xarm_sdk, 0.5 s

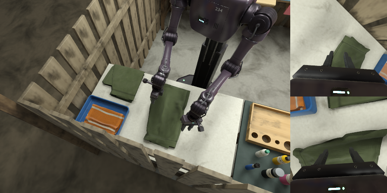R 530 -78 117, 14 -10 -98, -93 -34 -10, 69. L 587 213 145, 33 -2 -94, 71 -65 27, 34. Base. Camera 919 304 1211, -29 -36 -89, -65 76 -9
right.set_servo_cartesian([529.7, -78.4, 117.1, -174.0, -8.1, -70.8])
right.set_gripper_position(536)
left.set_servo_cartesian([586.8, 213.2, 144.7, 164.3, -11.6, 50.6])
left.set_gripper_position(261)
base.move(0.0, 0.0, 0.0)

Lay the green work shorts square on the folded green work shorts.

right.set_servo_cartesian([529.9, -78.7, 117.4, -174.0, -8.1, -70.7])
left.set_servo_cartesian([572.9, 199.9, 141.3, 167.5, -13.3, 36.2])
left.set_gripper_position(292)
base.move(0.0, 0.1, 0.0)
